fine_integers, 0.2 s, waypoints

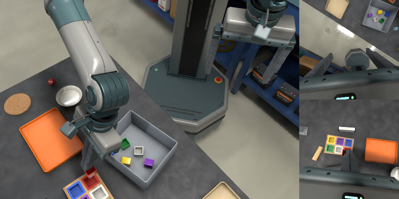R 837 -229 121, 29 -24 -93, -65 -76 0, 1. L 594 103 291, 0 0 -100, 0 -100 0, 128. Camera 1052 -26 799, -55 -10 -83, -20 98 1
83680,-22867,12082,27800,-10246,5436,64,59367,10257,29150,-31402,-13,14,12800

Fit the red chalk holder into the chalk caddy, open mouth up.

84176,-24019,8044,27611,-10434,5454,0,59375,10254,29150,-31403,-13,3,12800
